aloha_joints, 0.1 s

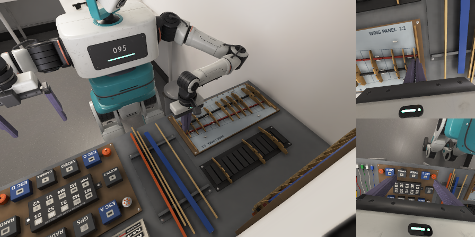R joints 115 79 -77 131 -59 114 -120, 269 -316 1052, 0 0 -100, 0 100 0, 128. L joints 67 46 -74 126 -104 98 79, 351 166 834, 0 0 -100, 4 -100 0, 3. Torso joints 316. Base. Camera 799 -117 1535, -56 30 -77, 47 88 1
[1.164, 0.803, -1.293, 2.198, -1.813, 1.713, 1.377, 0.03, 2.015, 1.373, -1.340, 2.293, -1.028, 1.990, -2.092, 1.00, 0.316, 0.000, 0.000, 0.000]

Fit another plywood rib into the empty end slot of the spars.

[1.161, 0.803, -1.296, 2.196, -1.817, 1.710, 1.375, 0.10, 2.015, 1.372, -1.340, 2.292, -1.028, 1.990, -2.092, 1.00, 0.316, 0.000, 0.000, 0.000]
